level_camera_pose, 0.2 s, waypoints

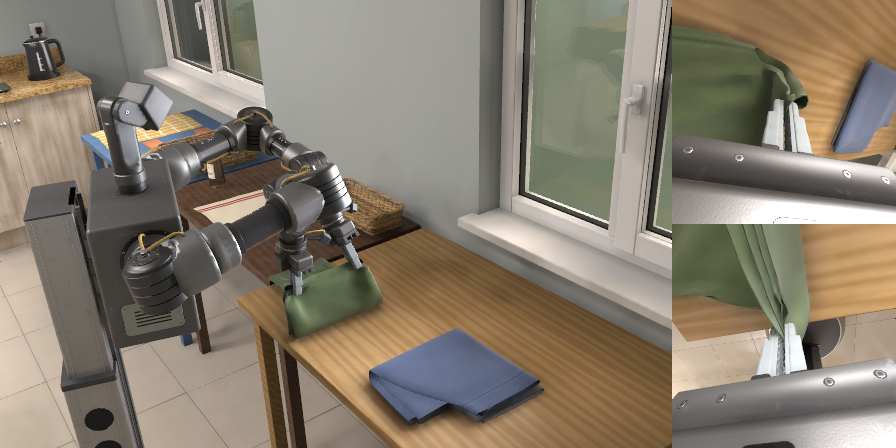R -175 943 1619, -5 100 7, 55 9 -83, 5. L -20 941 1726, 40 89 -22, 50 -41 -76, 4. Base. Camera 1836, -3 43 90, 100 8 0
R456736655495600507555509417005 L495735682540589478550459424004 B500500500

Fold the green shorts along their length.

R454734658495600507555509417000 L493734685542587473548453426005
